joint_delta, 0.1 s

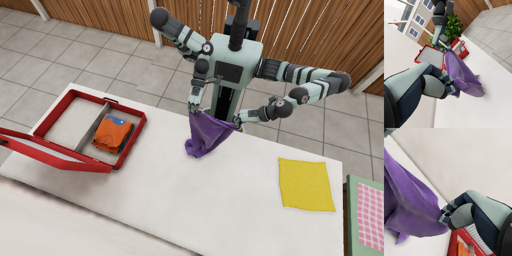R joints 153 25 72 135 71 3 16, 428 -79 302, 25 2 -97, 97 5 25, 2, tips 13 23 104, 18 38 104, 3 38 105, -11 39 102. L joints 141 60 62 117 33 -39 -81, 419 122 302, 5 -25 -97, -21 94 -26, 0, tips 12 -29 105, 18 -41 105, 3 -41 107, -10 -39 102. Torso joints 688. Base. Camera 925 77 1082, -46 -16 -87, -33 94 0

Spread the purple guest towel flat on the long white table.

R508500506510503495509498t503527489i498485492m502493495r500500500 L508508502511505503504501t504471486i497517491m502511494r499501500 B472502500
